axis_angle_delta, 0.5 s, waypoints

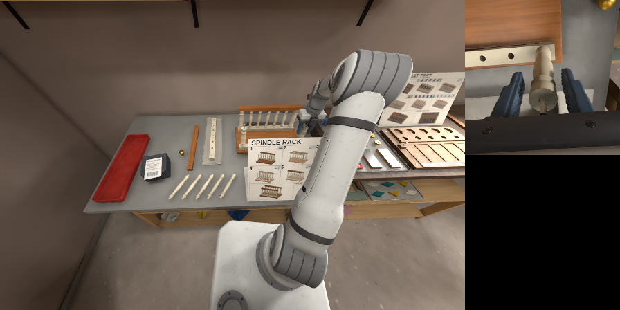R 619 -164 152, 0 0 -100, 11 -99 0, 42. Base. Camera -1 156 706, 62 5 -79, 8 -100 0

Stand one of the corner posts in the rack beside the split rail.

position: 0.0 0.0 0.0; rotation: -0.28 -0.96 0.03 0.1; gripper: 0.2
